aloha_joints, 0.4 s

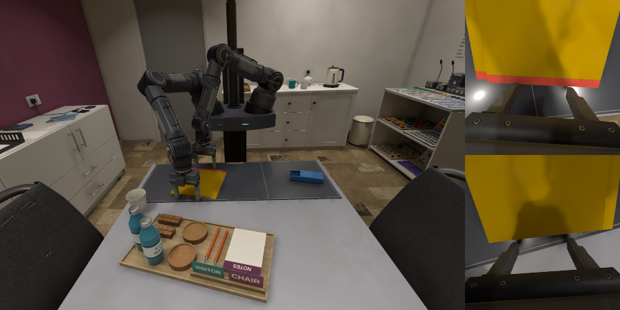R joints 20 75 26 68 -62 53 -135, 581 -203 24, 0 0 -100, 22 98 0, 80. L joints -59 84 -18 86 13 28 29, 348 -153 27, 1 0 -100, -22 -98 -1, 80. Torso joints 590. Base. Camera 1301 -1 581, -89 -1 -46, 0 100 -3
[-1.034, 1.458, -0.321, 1.503, 0.232, 0.489, 0.506, 0.73, 0.343, 1.309, 0.460, 1.192, -1.082, 0.928, -2.355, 0.73, 0.590, 0.000, 0.000, 0.000]

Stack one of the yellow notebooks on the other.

[-1.029, 1.409, -0.312, 1.530, 0.215, 0.506, 0.474, 0.73, 0.341, 1.263, 0.467, 1.223, -1.062, 0.947, -2.322, 0.73, 0.590, 0.000, 0.000, -0.001]
